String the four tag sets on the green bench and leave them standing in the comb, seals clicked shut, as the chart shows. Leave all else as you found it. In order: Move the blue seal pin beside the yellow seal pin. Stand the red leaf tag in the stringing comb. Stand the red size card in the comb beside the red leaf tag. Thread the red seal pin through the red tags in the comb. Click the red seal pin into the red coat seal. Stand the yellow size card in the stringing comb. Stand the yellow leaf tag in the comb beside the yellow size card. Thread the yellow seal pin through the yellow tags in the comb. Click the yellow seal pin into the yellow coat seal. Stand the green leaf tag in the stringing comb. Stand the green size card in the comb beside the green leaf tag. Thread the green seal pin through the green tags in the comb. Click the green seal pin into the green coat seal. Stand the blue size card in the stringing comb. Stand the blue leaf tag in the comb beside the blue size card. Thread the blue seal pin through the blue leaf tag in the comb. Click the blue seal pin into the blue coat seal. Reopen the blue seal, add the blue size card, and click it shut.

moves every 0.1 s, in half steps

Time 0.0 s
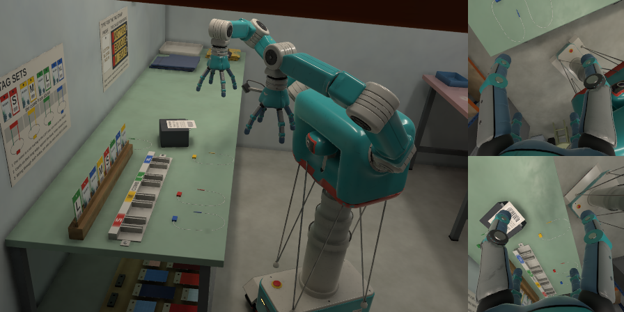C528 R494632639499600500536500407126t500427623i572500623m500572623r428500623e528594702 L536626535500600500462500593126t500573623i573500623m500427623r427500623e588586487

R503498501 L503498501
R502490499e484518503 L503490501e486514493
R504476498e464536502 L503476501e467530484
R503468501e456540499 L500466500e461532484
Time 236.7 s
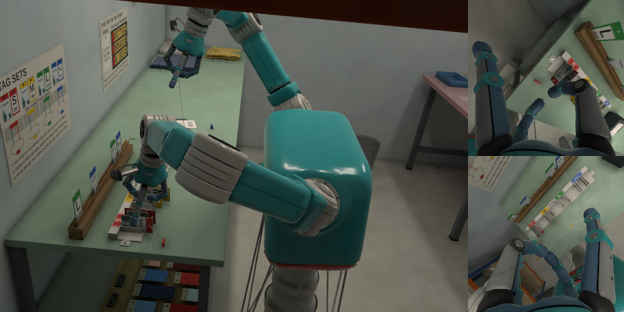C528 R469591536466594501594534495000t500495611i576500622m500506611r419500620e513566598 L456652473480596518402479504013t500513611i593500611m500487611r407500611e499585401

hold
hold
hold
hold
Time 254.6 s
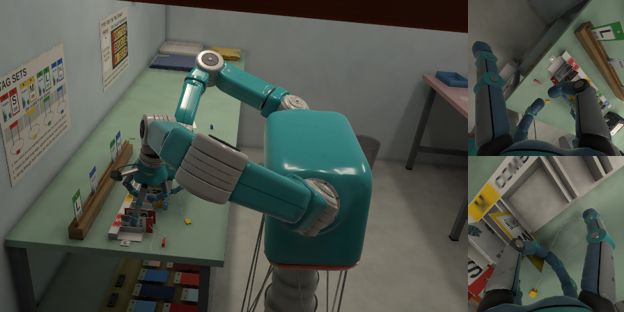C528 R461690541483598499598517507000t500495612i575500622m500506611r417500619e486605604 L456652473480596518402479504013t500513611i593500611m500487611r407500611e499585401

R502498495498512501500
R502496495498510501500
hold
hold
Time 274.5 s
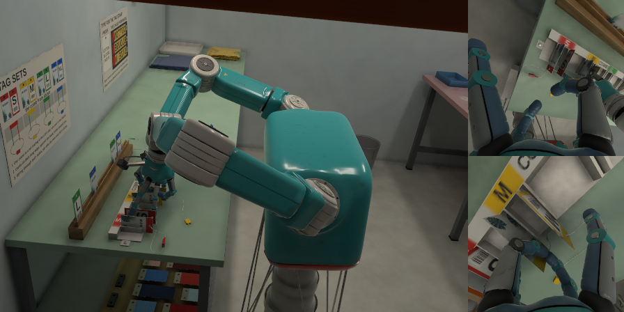C528 R457687529497600501600503495000t500495610i575500622m500506611r424500622e483606590 L460656486484597520409478535024t500518611i597500608m500481612r405500610e493584410

R498478501493502462500t500505495m500494496r501500500 L533532532490584507500
R496478500493502462500 L532532534490584507500e472522527
R493480499493502462500 L532532534490584507500e473520533
R491482499492502460500r499500500 L534532534490584507500e473524533
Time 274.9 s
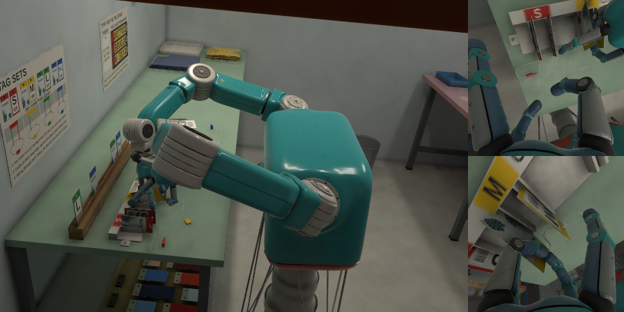C528 R456683529529595495595470495000t500494610i575500622m500506611r426500622e481613590 L468664494493598519457480588024t500518611i597500608m500481612r405500610e487589416

R487482501492504460500 L533532532490584507500e472528536
R487482499493504464500 L533534532489584505500e472526538
R489486500496502469500 L533534532489584505500
R492490501497502477500 L533534532490584507500
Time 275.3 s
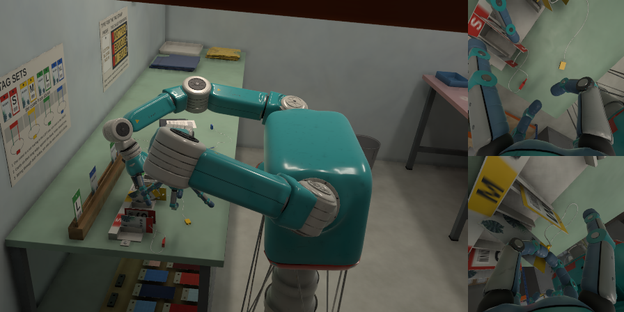C528 R454680529551585490585448495000t500494610i575500622m500506611r424500622e478621583 L474672500499599514512486598024t500518611i597500608m500481612r405500610e481595425

L529534533490584507500
L524534537489584505500
R502498499500500500500 L517534541489584505500e484528565
L513534542491582504500e489526566
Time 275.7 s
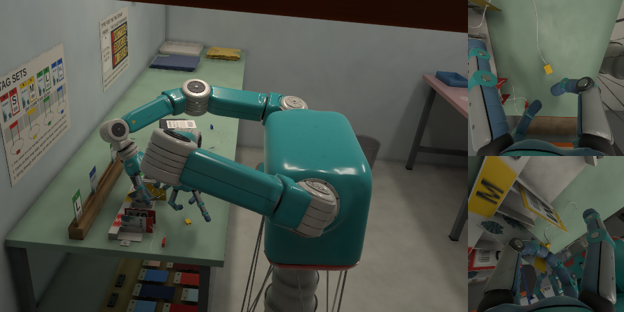C528 R453679529555583489583444494000t500494610i575500622m500506611r424500622e478623581 L479681509501600504575496566024t500518611i597500608m500481612r405500610e476602438

L507526538493566505500
L505518528495548504500
L504508514496526502500
hold
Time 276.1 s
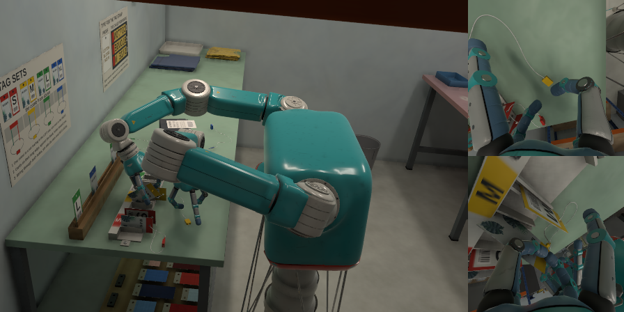C528 R453679529555583489583444495000t500494610i575500622m500506611r424500622e478623581 L480685514500600500591500541024t500518611i597500608m500481612r405500610e475606447

hold
hold
hold
L501508502
L501520502
